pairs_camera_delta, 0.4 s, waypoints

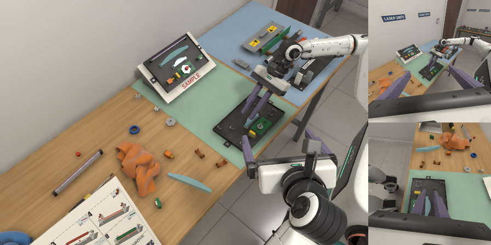R 235 -34 1110, -44 79 42, -65 -61 46, 26. L 208 37 682, 5 -40 92, 99 -11 -10, 128. Base. Camera 963, -2 -60 -80

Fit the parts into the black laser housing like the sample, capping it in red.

R: position x=-56 y=+41 z=-42 rotation rx=+0.3 ry=+9.8 rz=+12.7 grip=+19 | L: position x=+0 y=+0 z=+0 | base forward=+0 left=+0 turn_left=+0.0
